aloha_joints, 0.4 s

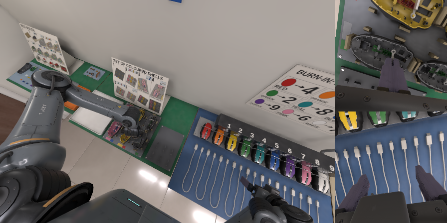R joints -16 -8 28 139 38 -106 -64, 296 -403 147, 34 0 -94, 0 -100 0, 94. L joints 79 52 -120 128 -61 -29 82, 273 238 54, 0 0 -100, 98 19 0, 2. Torso joints 504. Base. Head 25 66. Camera 214 25 794, 37 17 -91, 42 -91 0
[1.371, 0.907, -2.102, 2.234, -1.071, -0.510, 1.425, 0.02, -0.280, -0.143, 0.482, 2.418, 0.670, -1.856, -1.126, 1.00, 0.504, 0.000, 0.000, 0.000, 0.436, 1.150]

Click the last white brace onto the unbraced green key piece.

[1.368, 0.900, -2.101, 2.230, -1.070, -0.510, 1.426, 0.00, -0.280, -0.143, 0.482, 2.418, 0.670, -1.856, -1.126, 1.00, 0.504, 0.000, 0.000, 0.000, 0.434, 1.151]
